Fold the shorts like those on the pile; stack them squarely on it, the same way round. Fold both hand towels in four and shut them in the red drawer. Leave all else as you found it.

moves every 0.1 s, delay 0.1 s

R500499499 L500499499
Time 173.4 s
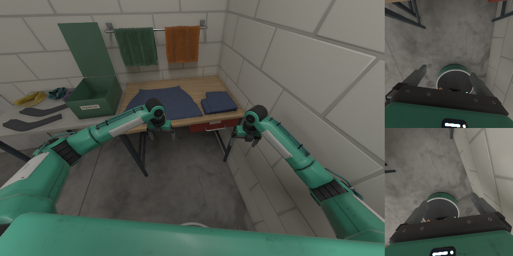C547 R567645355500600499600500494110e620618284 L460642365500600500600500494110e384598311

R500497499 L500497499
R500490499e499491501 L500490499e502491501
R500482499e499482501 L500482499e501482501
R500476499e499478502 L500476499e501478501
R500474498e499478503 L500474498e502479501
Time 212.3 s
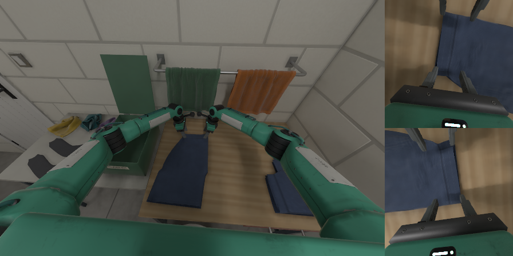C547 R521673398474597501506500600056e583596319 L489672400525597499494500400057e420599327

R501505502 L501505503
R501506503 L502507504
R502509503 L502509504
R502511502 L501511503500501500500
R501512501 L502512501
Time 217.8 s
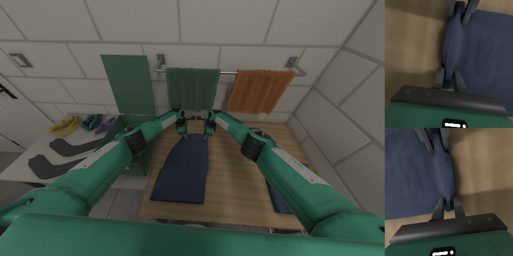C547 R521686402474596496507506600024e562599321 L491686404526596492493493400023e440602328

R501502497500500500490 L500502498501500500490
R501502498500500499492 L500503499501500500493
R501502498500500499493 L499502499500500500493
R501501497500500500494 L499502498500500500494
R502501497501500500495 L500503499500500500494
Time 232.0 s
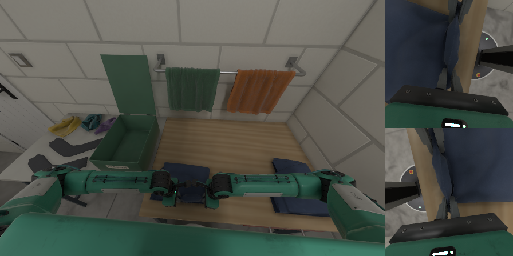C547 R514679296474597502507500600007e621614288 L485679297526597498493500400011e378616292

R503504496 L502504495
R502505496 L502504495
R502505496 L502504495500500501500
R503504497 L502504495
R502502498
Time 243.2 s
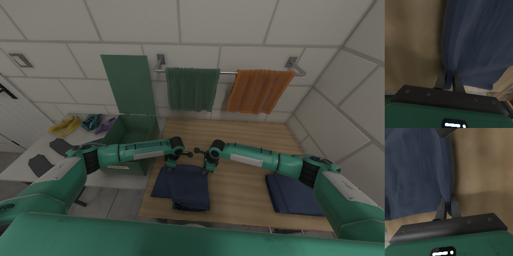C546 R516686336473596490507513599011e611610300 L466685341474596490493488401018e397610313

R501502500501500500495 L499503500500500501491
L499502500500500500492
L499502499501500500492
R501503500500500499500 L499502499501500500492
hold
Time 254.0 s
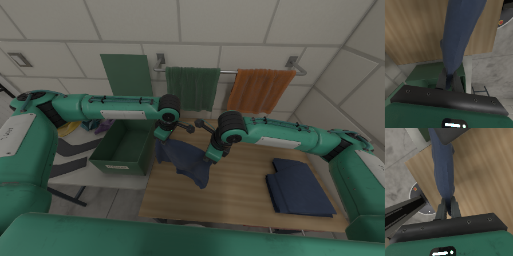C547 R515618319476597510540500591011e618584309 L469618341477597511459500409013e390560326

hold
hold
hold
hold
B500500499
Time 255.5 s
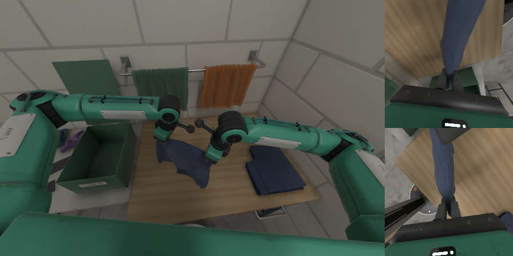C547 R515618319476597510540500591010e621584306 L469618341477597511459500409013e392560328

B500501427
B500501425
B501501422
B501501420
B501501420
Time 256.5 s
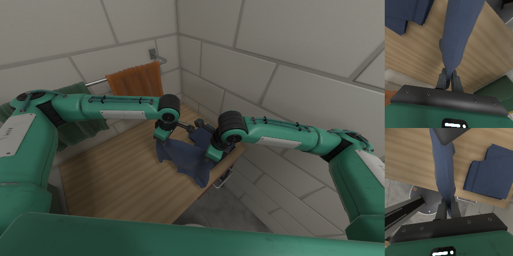C547 R515618319476597510540500592010e618584309 L469618341477597511459500409012e390560325

B501501435
B501500440
B500500445
B500501452
B500501459
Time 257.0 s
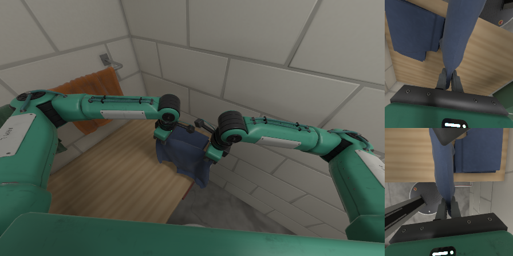C547 R515618319476597510540500592010e618584309 L469618341477597511459500409012e390560325

B501500467
B500500475
B500501482
B500500491
hold
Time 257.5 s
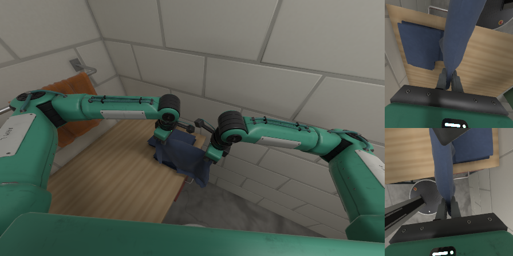C547 R514618319476597510540500592010e618584309 L469618341477597511459500409012e389560325

hold
hold
hold
hold
hold
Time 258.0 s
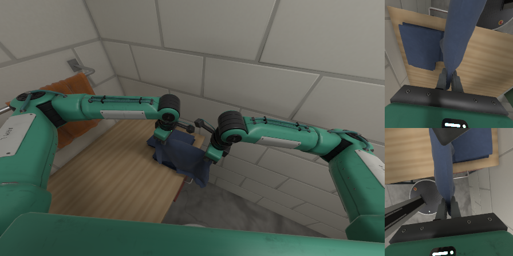C547 R515618319476597510540500592010e618584309 L469618341477597511459500409012e390560325

R496499500 L496499500
R491499501 L492499502
R486499503 L486500504
R482500505 L481500505
R478500507500501500500 L478500506
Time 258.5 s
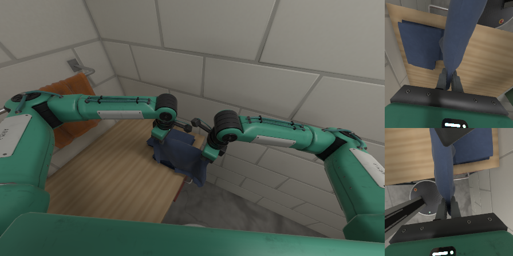C547 R511618320476597510540500592010e614584311 L466618343477597511459500409012e386560324

R475500507 L475500507
R474500507 L474500508500501501500
R474500507 L475500508
R475500507501501501500 L475500508
R475500508 L475500508
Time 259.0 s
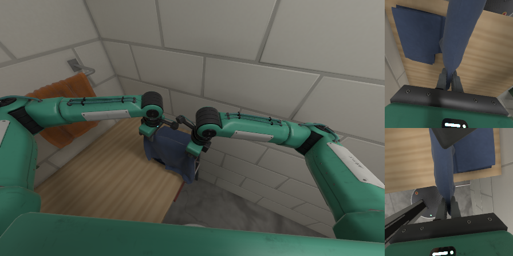C547 R497619325477597510541500591010e601585318 L452619347477597511459500409012e376560316

R475500507 L476500508
R475500507500501500500 L475500508
R475499507 L475500507500501500500e486496486
R475499508 L475499508
R475500508 L475499508
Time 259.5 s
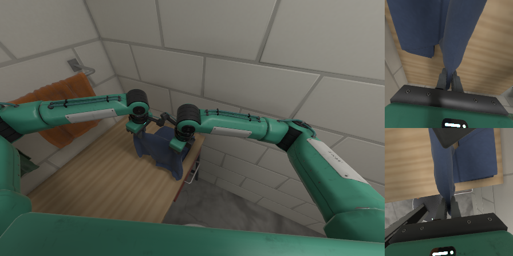C547 R481619330477597511542500591010e584585324 L437619353477597511458500409012e365558305

R476500507 L477500507
R479500506 L479500507
R482499505500501501500 L481499506501501501500
R486499504 L486499504
R491499502 L491499502
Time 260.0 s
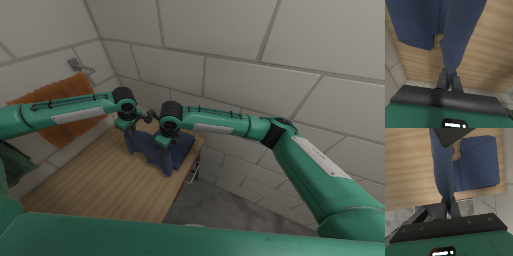C547 R470620334477597511542500591010e574585325 L425620357477597511457500410012e360558300

R497499500
hold
hold
hold
hold
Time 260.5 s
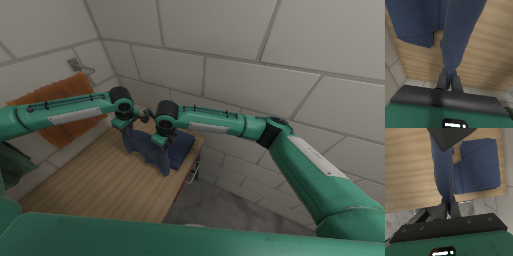C547 R467620335476597511543500590010e572585325 L423620358476596512457500410012e359559298

hold
hold
hold
R502498498
hold
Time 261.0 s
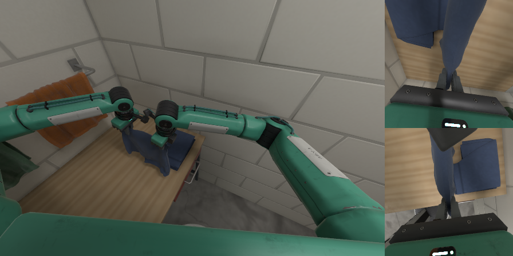C547 R467620335476597511543500590010e572585325 L423620358476596512457500410012e359559298

hold
L501498499
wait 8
R502501502 L502501501
R504504504 L504503504
R505507507 L505506507499500500500
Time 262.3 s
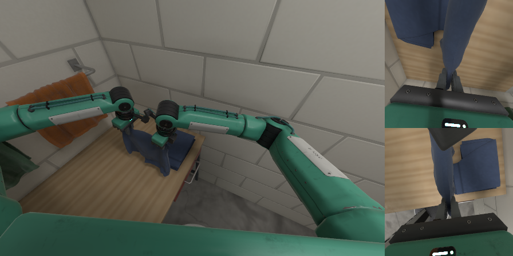C547 R468621336476597511543500590010e573585325 L423621359476597512457500410012e360559300

R506509510501501500500 L506508510
R508511513e506501499 L507511512
R509512514 L508512513
R508513514 L508513514
R508514513 L508513514
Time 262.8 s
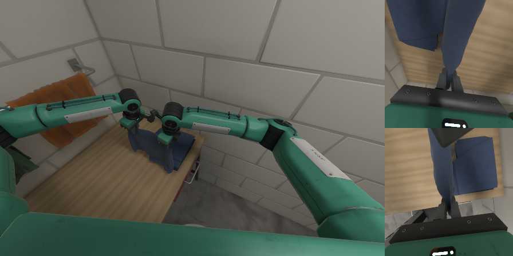C547 R471628343477597511543500590010e576587324 L427628366477597510457499410012e365562305

R508513514 L507513513
R508513514 L508513514e512503512
R508514514 L508514514
R508515514 L508514514
R509515514 L508514514
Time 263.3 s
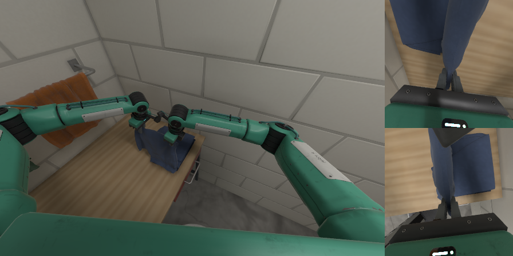C547 R475637352477597511543500590010e578591323 L430637375477597510457499409012e372565312

R508513514 L507514513
R508513514 L508514513
R508514513 L508513514
R508515513 L507514514
R508514514 L508514513
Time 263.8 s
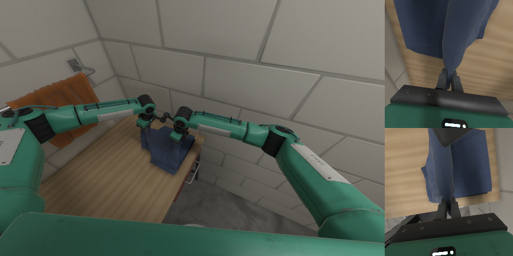C547 R478645359477597511543500590010e579593322 L434644382477597510458499409012e378569316

R508514514 L508514513
R508514513 L507514513
R508514513 L508514513
R508514513 L508514513
R508515513 L508514513
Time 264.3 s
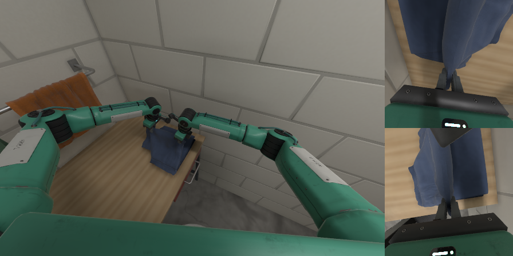C547 R482654368477597511543500590010e579597320 L438654391477597510457499409012e387575322

R508514513 L508514514
R509514513 L507514514
R508515513e495501500 L508514513e521507509
R508514513 L508514513
R508513514 L507513514
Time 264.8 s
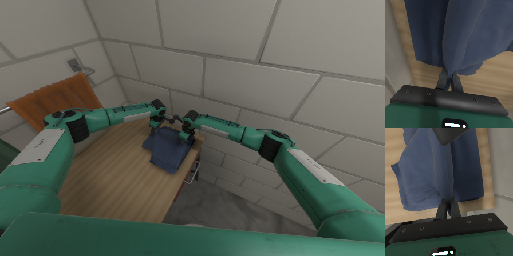C547 R486663375476597511543500590010e578598319 L441662398477597510457499409012e395579325

R508514514 L508514514
R508514514 L508513514
R508512512 L507512512
R507510510 L506509510
R505507507 L505506507501501500500
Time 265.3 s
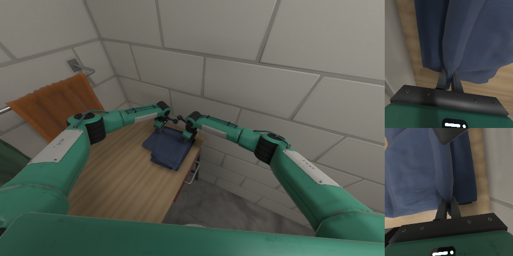C547 R490671383476596511543500590010e575600319 L445670406477597510458499409012e406584328

R504504505 L504504505
R502501502 L502502502
hold
hold
hold
hold
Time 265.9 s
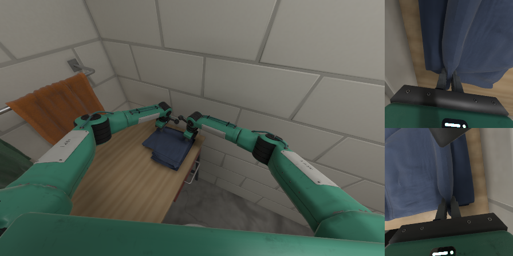C547 R491673386476596512543500590010e573601319 L446673409477597511457500410012e411586329

hold
R502499500 L501499500
R503500502 L502499502
R504501504 L504500504
R505502504 L504502505
R506503505500500499500 L505503505
R506503506 L505503506501500501500
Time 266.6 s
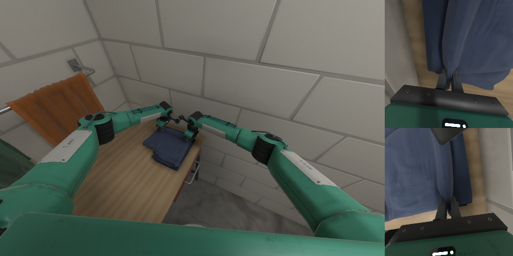C547 R492674388477597511543500590010e572601319 L447674411477597510457500410012e415587330

R505503505500500500500 L504504505
R504504503 L503504504501500500500
R503504502 L502503503
R502502501 L502502501
R502501500 L501502500
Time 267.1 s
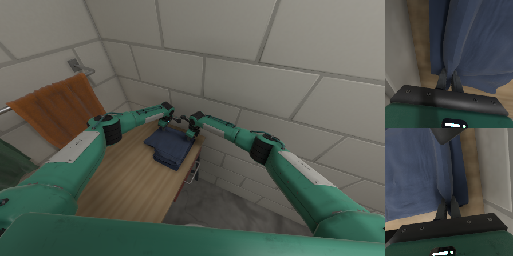C547 R494676390477597511543500590010e570602319 L449676414477597511457500410012e420588331

hold
hold
hold
L501498499
hold
L500499499
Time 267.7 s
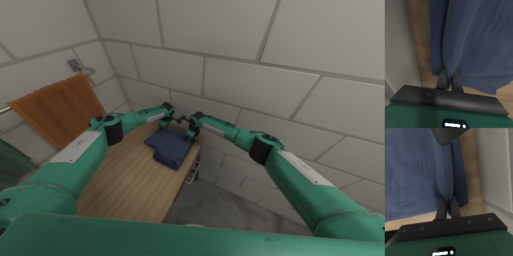C547 R494677391477597511543500590010e570602319 L449676414476597511457500410012e420589331

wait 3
R501499500500500500540 L500499499500500500540
R501499500500500500540 L500499499500500500540
R501499499500500500540 L501500499500500500540
R500499498501500500527 L501499498500500500527
hold
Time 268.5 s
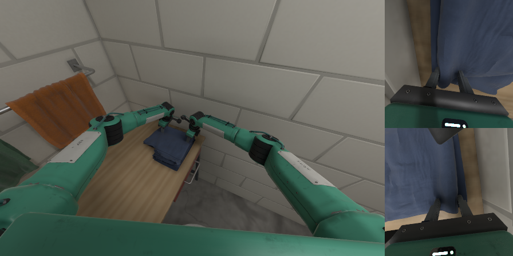C547 R494677391477597511543500590050e570602318 L449677414477597511457500410052e421589331

R500499498500500500500
hold
hold
hold
hold
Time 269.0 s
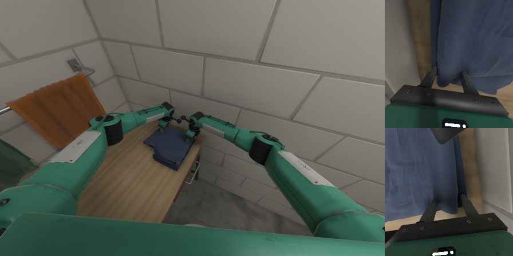C547 R494677391477597511543500590060e570602318 L449676414477597511457500410060e420589331

hold
hold
hold
hold
L500499498
hold
hold
hold
L500498498
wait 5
R501494499 L501495498
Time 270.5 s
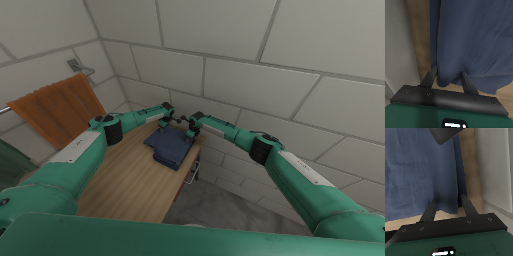C547 R494677391477597511543500590060e570602318 L449676413477597511457500410060e420589331

R502488498 L501490499
R502482498 L501483499
R501478498 L502478497
R502474497500500499500 L502474496500498499500
R502473495 L500473495500495498500
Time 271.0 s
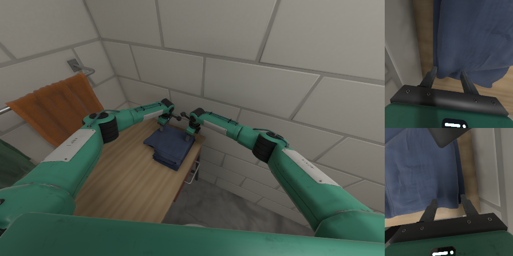C547 R495667390477597511543500590060e574598320 L449667413477597511458500409060e415584331

R501474493499500499500 L498474493500493498500
R501475490499500498500 L496475489499491497500
R501474488499500498500e505487505 L494475485499490497500e483488498
R500476485499500498500 L492476482499490497500
R499477482499500498500 L490477478499490497500
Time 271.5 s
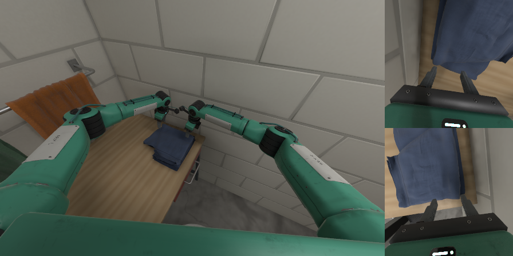C547 R495653385481598510543499590060e579592322 L447654407481598506474501403060e404577329

R499480480498500498500 L488479475499491497500
R498482480498500498500 L488482476499492497500
R498485481499500498500 L489485478499492497500
R499489485 L491489483499494498500
R500493489 L494492487499496499500
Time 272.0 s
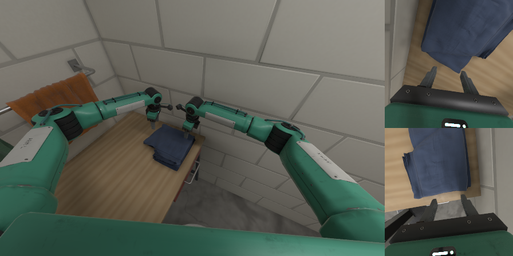C547 R494645375484598508543500590060e583589322 L440645395486599503489501401060e389574323

L498496493
R502499498
R501499499 L501499499
hold
hold
hold
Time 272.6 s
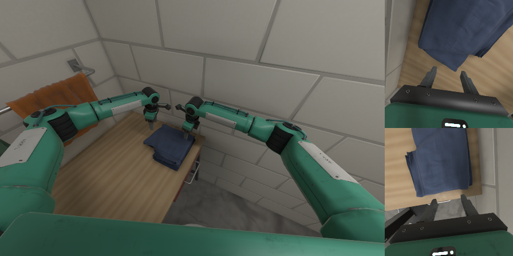C547 R494644374484598508543500590060e583589322 L440644394486599501491500400060e388574322

R504500496501498500485
R507501494503496500500
R511502492506493501500
R515503489507491501500
R517505487509489502500e527502491
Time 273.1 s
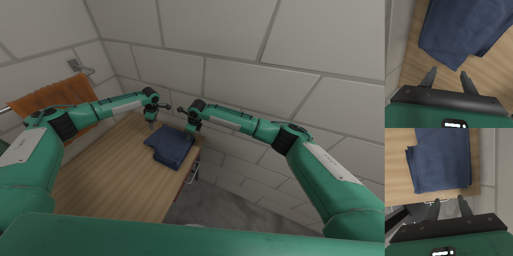C547 R497645372483598513536494593045e588590321 L440644394486599501491500400060e388574322

R517506486510488502500
R517508486510488502500
R516509486510488502500
R515509486510487502500
R514510485510487502500
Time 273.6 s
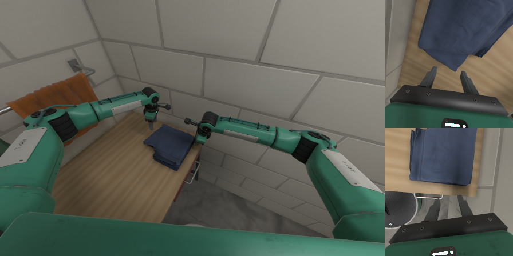C547 R506650365475593526514477596045e604592314 L439644394486599501491500400060e388574322

R513512486510488502500
R512512486510488502500
R511512486510487502500
R510513487510487502500
R509514487510488501500
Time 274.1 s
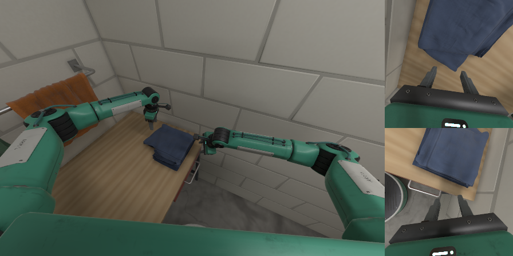C547 R513658357462585537490457590045e619597302 L439644394486599502491500400060e388574322

R507513488511488502500
R506515487511487502500
R506516486510488502500
R506518486510488502500
R505519485510487502500
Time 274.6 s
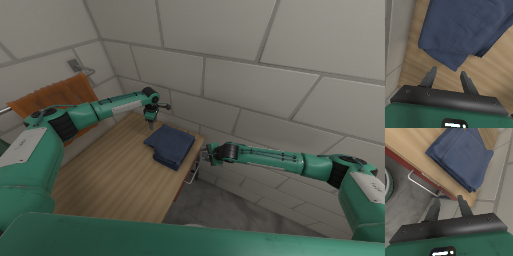C547 R516665351451576542474441577045e626600295 L439644394486599502491500400060e388574322

R505520485510488502500
R504522485510488502500
R503524486510487501500
R502524487510488502500
R501527488510488502500
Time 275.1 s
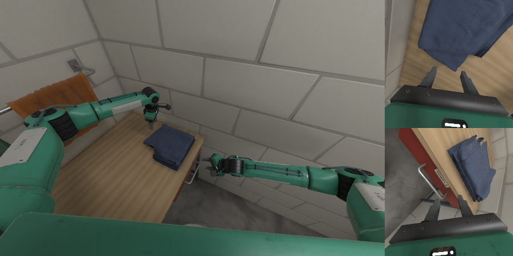C547 R518679343437565542459426553045e631606284 L439644394486599502491500400060e388574323

R499528489510488502500
R495528493510489502500
R492531495509489501500
R487531498507491501500
R486528501506493501500
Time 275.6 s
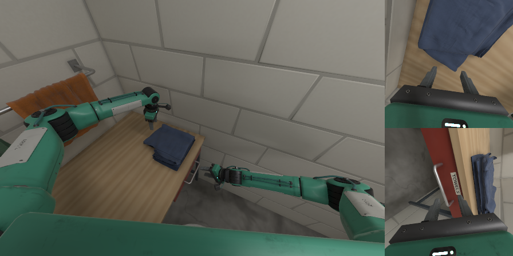C547 R515695340427556539453418531045e627613282 L439644394486599502491500400060e388574323

R488521502505495501500
R491515501503496500500
R495507500
R499502500501500500500
hold
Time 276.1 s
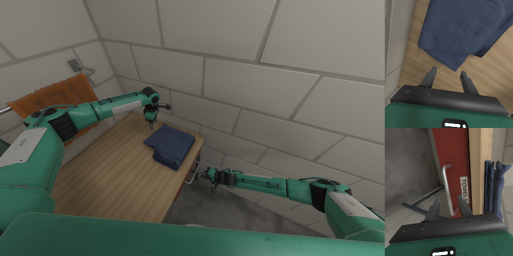C547 R510704340424553536452415523045e619620283 L439644394486599502491500400060e388574322

hold
hold
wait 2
R499499500
hold
hold
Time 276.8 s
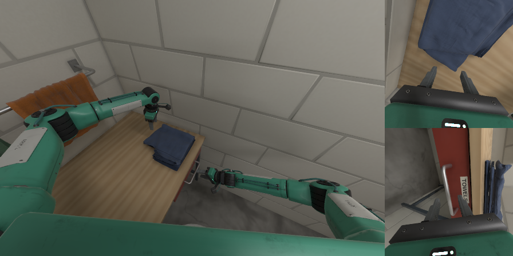C547 R510704341424553537452415523045e619621282 L439644394486599502491500400060e388574322

hold
R498501500500500500491
R495502501
R492504503
R491507504
R488509505
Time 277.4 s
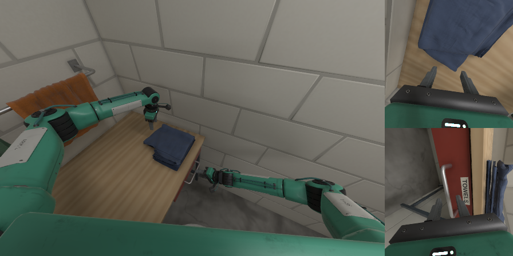C547 R508706342424553537452415523036e617622283 L439644394486599502491500400060e388574323

R486509506
R486508505
R489507504500500500500
R493505503
R495503502
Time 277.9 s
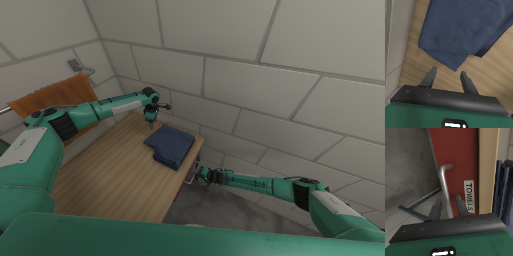C547 R500711345423553537452415523036e607626286 L440644394486599502491500400060e388574322

R497501501
hold
hold
hold
R501499499500500500464
hold
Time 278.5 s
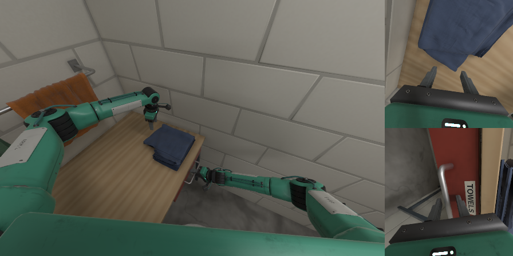C547 R500711346423553536452415523024e606627287 L439644394486599502491500400060e388574322

hold
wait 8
R501498499
R503498498
R505498497
R507498496
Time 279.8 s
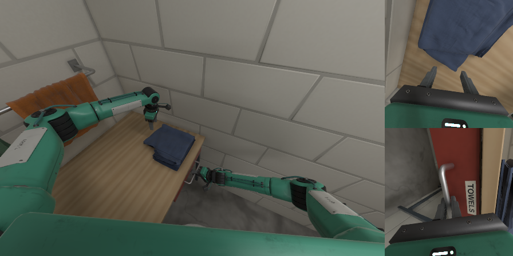C547 R500712345424553537452415523012e607627286 L440645394486599501491500400060e388574322

R509498495
R510498494
R510498494
R509498495
R508498495
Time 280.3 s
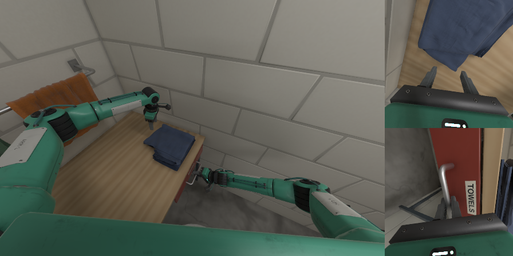C547 R503712344424553537452415522012e609626285 L440644394486599501491500400060e388574322

R508498495
R509498495
R509498495
R508498495
R507498496
